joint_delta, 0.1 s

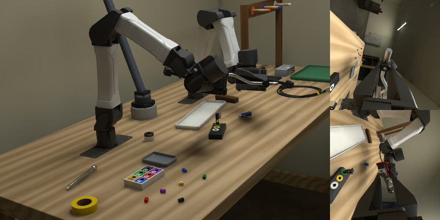R joints 10 4 120 22 14 38, 324 -80 190, -3 98 -20, 4 20 98, 25. L joints 24 24 135 -76 45 -81, 477 20 161, 36 -93 9, 3 11 99, 23. Camera 1006 -1376 544, -53 80 -29, 84 53 -7

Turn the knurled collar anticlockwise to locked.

R499500501489494487488 L500500500500500498490
